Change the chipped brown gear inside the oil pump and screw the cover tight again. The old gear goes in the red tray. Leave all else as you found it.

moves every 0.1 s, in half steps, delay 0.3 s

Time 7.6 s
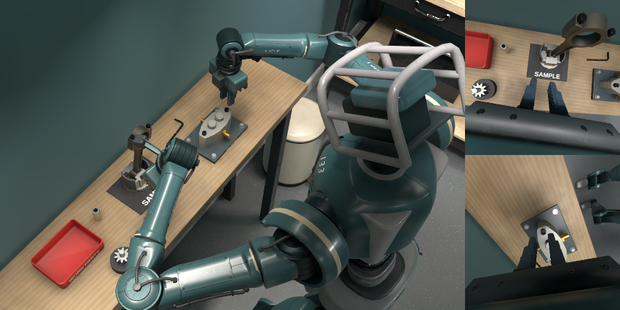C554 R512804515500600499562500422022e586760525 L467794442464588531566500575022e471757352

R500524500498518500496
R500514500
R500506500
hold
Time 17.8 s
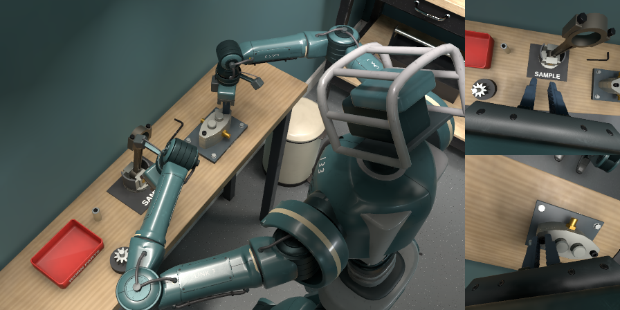C554 R512813515499600499492499400012e587756526 L467794442465588531566500575022e471757352

R502500500500620500500
R500500500500622500500
R500500500498622500500
R500500500498620500500
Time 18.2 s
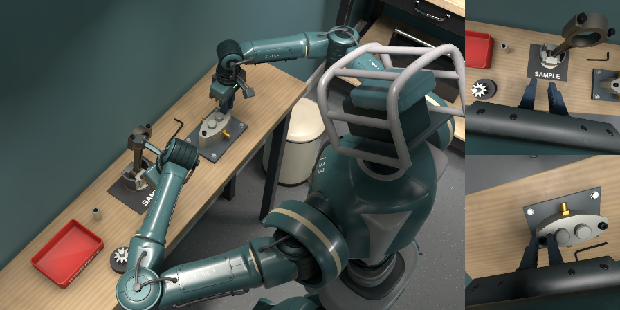C554 R512812515499600499432499426018e587757526 L467793442464588531566500575022e471757352

R500500500500620498500
R500502498500620498500
R500502498500622500500
R502500500500620500500
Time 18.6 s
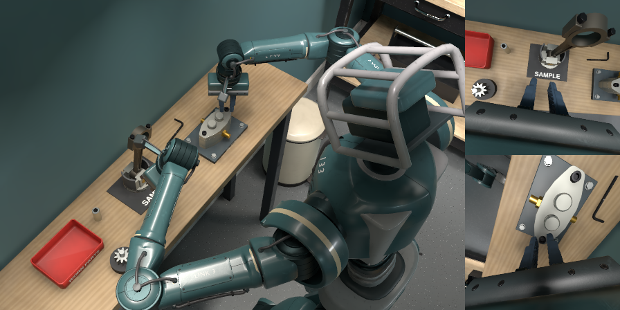C554 R512812515499600499400499505018e587758526 L467793442464588531566500575022e471757352

R500498502498620500500
R500500500498620500500
R500500500500620500500
R500500500500620498500
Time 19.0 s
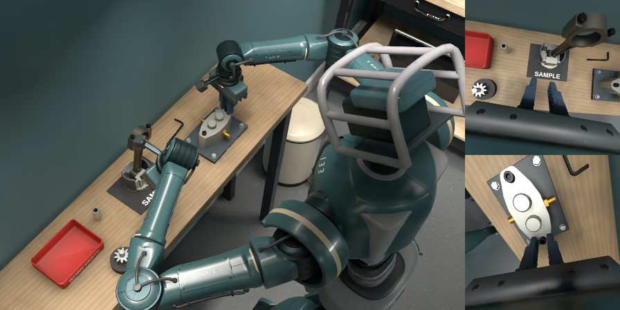C554 R512812515499600499440500580018e587759526 L467793442464588531566500575022e471757352

R500500500500620498500
R500500500500620500500
R500500500500620500500
R500500500500620500500
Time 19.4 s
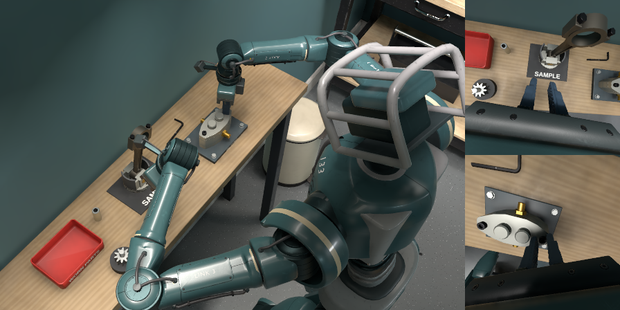C554 R512812515499600499524501597018e587760525 L467793442464588531566500575022e471757352

R500500500500620500500
R500500500500620498500
R500500500498620498500
R500500500500620500500e500502500
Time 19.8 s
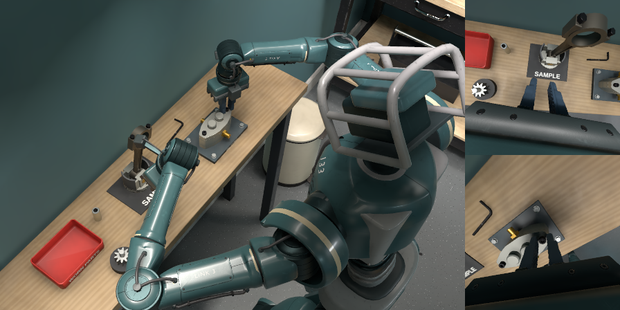C554 R512812515499600499590502544018e587762525 L467793442464588531566500575022e471757352

R500502500500620500500
R500500500500618500500
R500500500500604498482
R500500498500522500500
